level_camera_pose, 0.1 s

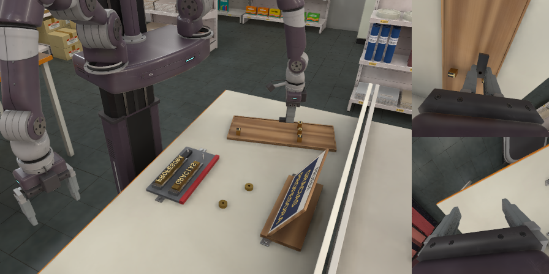R -361 578 567, 0 100 1, 69 -1 73, 94. L 310 687 1123, 0 100 0, 17 0 99, 20. Base. Camera 751, -1 57 82, 100 2 0
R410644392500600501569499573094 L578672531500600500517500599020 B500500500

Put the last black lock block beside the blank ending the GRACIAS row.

L564672523499600501496499600000
